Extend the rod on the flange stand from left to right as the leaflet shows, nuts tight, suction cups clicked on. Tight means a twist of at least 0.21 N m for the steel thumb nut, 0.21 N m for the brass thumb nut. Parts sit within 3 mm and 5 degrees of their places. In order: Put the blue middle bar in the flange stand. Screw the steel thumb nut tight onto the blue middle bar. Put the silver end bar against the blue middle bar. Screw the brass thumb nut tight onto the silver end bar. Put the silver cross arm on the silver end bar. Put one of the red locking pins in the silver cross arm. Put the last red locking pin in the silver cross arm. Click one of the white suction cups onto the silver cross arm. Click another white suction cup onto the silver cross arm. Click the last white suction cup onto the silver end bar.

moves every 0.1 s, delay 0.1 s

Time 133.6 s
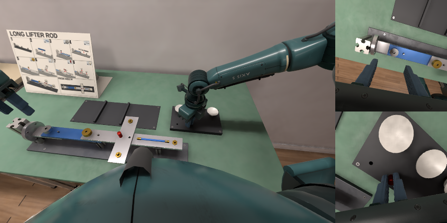C550 R525614329500600501574500567011e589526313 L394573310500600500600500491057e368520240 E490550

R499485500
R493483496e498488499
R483479491e489485502
R472476485
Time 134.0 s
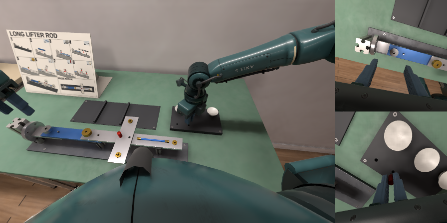C550 R521606327500600501574500567011e588521313 L394573310500600500600500491057e368520240 E490550

R462476479
R458476477
R456477477
R456477477
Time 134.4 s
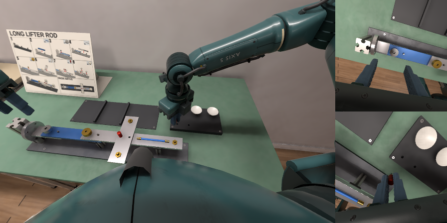C550 R504595318500600501574499567011e573515317 L394573310500600500600500491057e368520240 E490550

R456477476e458484502
R456478476
R456481476
R459490478
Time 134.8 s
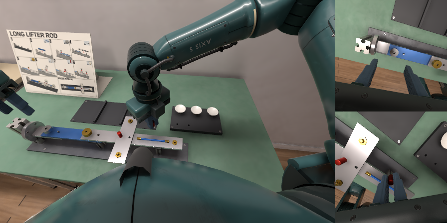C550 R482586307500600501574500567011e555510317 L394573310500600500600500491057e368520240 E490550

R465500482
R474506486
R483506491
R490503495
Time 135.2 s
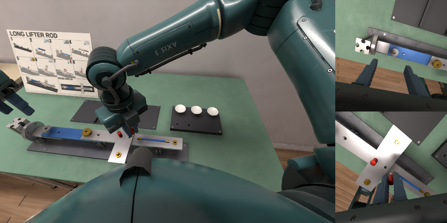C550 R472588302500600500574500567011e542511316 L394573310500600500600500491057e368520240 E490550

R496501498
hold
hold
hold
R499500502
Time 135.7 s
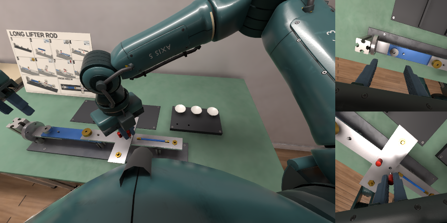C550 R471588302500600500574500567011e541511316 L394573310500600500600500491057e368520240 E490550

R497500504
R496501505501501500500
R496502504
R498503502
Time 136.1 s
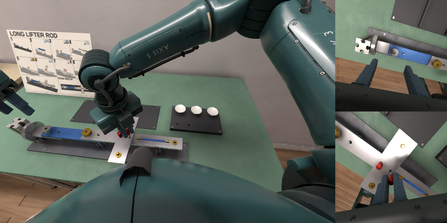C550 R470588303500600501575499566011e540511316 L394573310500600500600500491057e368520240 E490550

R499505501
R500506501
R500506500
R500505500
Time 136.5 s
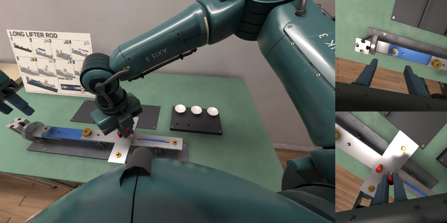C550 R469590304500600501575499566011e539513316 L394573310500600500600500491057e368520240 E490550

R500505500
R500506500
R500506500
R500505500
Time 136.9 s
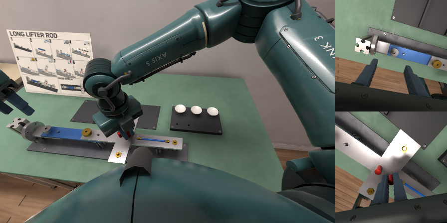C550 R469593304500600501575499566011e539514316 L394573310500600500600500491057e368520240 E490550

R500505500
hold
hold
hold
R500501500500500500540 L500500500500500500471
